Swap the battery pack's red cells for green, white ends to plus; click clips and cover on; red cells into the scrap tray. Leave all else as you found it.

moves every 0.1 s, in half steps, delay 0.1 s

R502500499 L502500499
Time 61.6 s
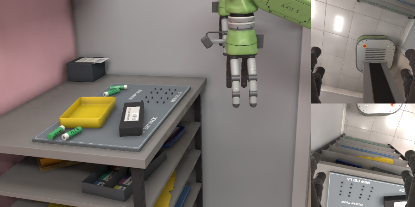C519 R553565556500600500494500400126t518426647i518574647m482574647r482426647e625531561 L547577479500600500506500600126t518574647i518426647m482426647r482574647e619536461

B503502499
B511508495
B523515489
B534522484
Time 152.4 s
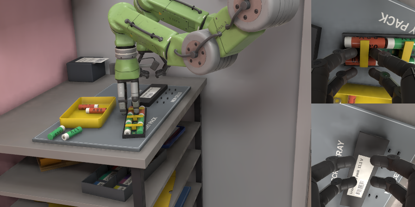C519 R493594581500600500600500501019t518483631i518518631m482518631r482482631e559550546 L477601526500600500501500400016t519516647i518484647m482484647r482516646e529550469

Lt500498500i500505500m500505500r500495500
Lt499500500i500505500m500505500r500495500
Lt500501500i500501500m500505500r500495500
Lm500505500r500495500
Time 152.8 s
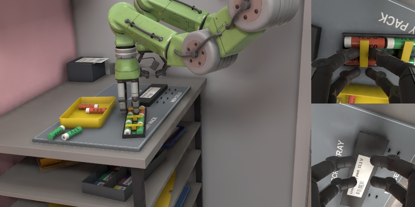C519 R493594581500600500600500501019t518483631i518518631m482518631r482482631e559550546 L477600526500600500501500400012t518515647i518488647m482490647r482510647e529550469

Li500499500m500505500r500495500
Lt500499500i500501500m500502500r500497500
L503500497t500493497i500510496m500508496r500493496
Lr500493496
Lt500493497i500511496m500508496r500493496
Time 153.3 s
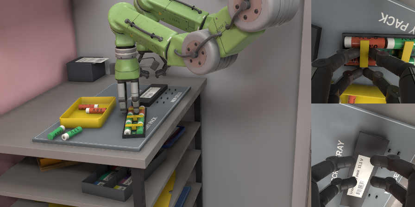C519 R493594581500600500600500501019t518483631i518518631m482518631r482482631e559550546 L477601526500600500501500400009t519514646i518489646m482494646r482506646e529550469

Lt500493498i500511496m500509496r500492496
Lt500492498i500512496m500510496r500490496
Lt500491497i500512495m500511495r500489495
Lt500490496i500514494m500512494r500488494
L502502499498500501500t500489495i500516493m500514493r500486493
L501502502485500500500t500488495i500517493m500515493r500485493
L502506504469500499500t500487495i500517493m500516492r500484493
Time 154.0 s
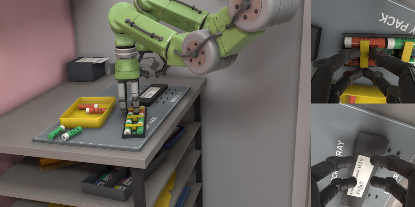C519 R493594581500600500600500501019t518483631i518518631m482518631r482482631e559550546 L477601526500600498501498400008t519513647i518490646m482495646r482506645e529550470

L502508505458500499500t500486494i500519492m500517491r500483492
L502512504454500501500t500484492i500519491m500518490r500482490
L501514502456500500500t500482491m500519489r500481489
L502514499461500500500t500481491i500519492m500521489r500480489
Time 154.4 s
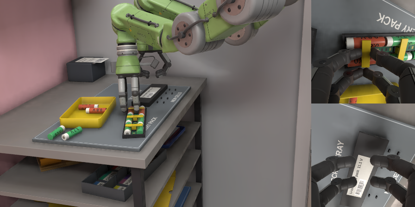C519 R493594581500600500600500501019t518483631i518518631m482518631r482482631e559550546 L477601527501594467501467406008t519516647i518492644m482495646r482505645e522538486

L502512495474500501500t500479490i500519492m500522488r500479488
L502510490492500501500t500477490i500520492m500523487r500478488
L503504488513500501500t500477489i500521490m500524486r500477486
L503498483531500501500t500476489i500522490m500525485r500475486
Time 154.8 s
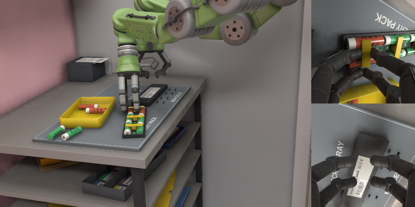C519 R493594581500600500600500501019t518483631i518518631m482518631r482482631e559550546 L477601528501591459501459409008t519515647i518492645m482495646r482505645e520534491

L503494483540500502500i500524488m500526484r500474485
L502490486543500503500t500477488i500527485m500527483r500473483
L503488488542500501500i500530483m500528482r500472483
L502484490538500501500t500478488i500532481m500529481r500472482
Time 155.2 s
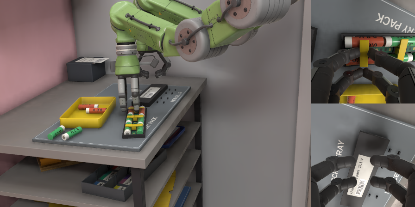C519 R493594581500600500600500501019t518483631i518518631m482518631r482482631e559550546 L477600526501599486501486401007t519512646i518489647m482495646r482505645e526544477

L502488495522500501500t500477487i500533480m500530480r500471480
L501496497509500500500t499480490i500529484m500526484r500474484
hold
hold
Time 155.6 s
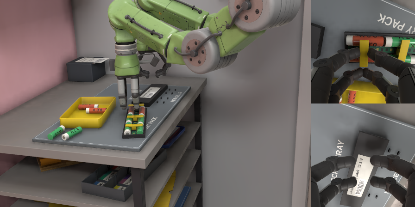C519 R493593581500600500600500501019t518483631i518518631m482518631r482482631e559550546 L477598526500600500501500400007t518512646i518489647m482495646r482505645e529549470

R496500480i500499500m500499500r500501500 L501482497t500480490
R490498458499500498500t500501499i500496498m500496498r500504498 L503468488
R484498430499500494500t500501500i500499500m500499500r500501500 L505474452
R479496409500500491500e484492483 L508490411t500478488i500532481m500529481r500472482
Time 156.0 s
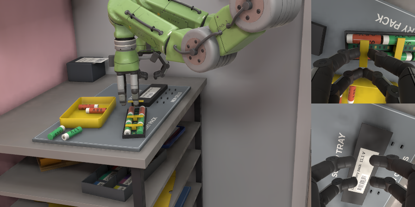C519 R490594573502600500600498501016t518483630i518515630m482516630r482484630e559549544 L477594522500600500501500400007t518512646i518489647m482495646r482505645e530549467

R474498391500500491500e480494480 L510498386
R470498384500500491500i500501500r500499500 L511498377t500474485i500537476m500534476r500467477e542522431
R469500382500500489500e482496488 L512502374t500471482i500541471m500538471r500463472e546520436
R470500384500500489500 L510502375t500469481i500543468m500540468r500461469
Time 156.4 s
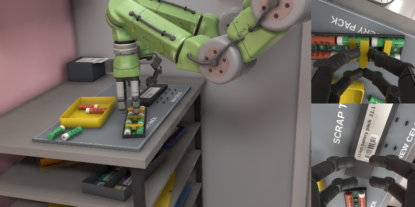C519 R486594553508600501600492501017t518483631i518516631m482517631r482483631e555547541 L479593501500600501501501400007t518512646i518490646m482495645r482505645e536551456

R470498389498500490500e456468474 L510500384t500469480i500544467m500540467r500460468e526502469
R473502396498500490500 L510502395t501468480i500545466m500541466r500460467
R480510421 L509502417t501468479i500545465m500542465r500459466
R489518450498500496500 L508502444t500467479i500546464m500542464r500458465
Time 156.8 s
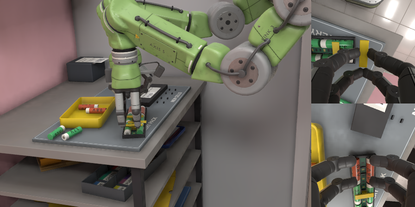C519 R479594530516599501599484501017t518484631i518517631m482517631r482483631e547543535 L481593478500600501501501400006t519512646i518490646m482496645r482505645e546554445

R496524476 L503500472t499467478i500547463m500543463r500457464
R498524490 Lt499469480i500545466m500541466r500459467
R500516500 Lt500474485i500539474m500535474r500466475
Lt501480490i500531482m500528482r500473483
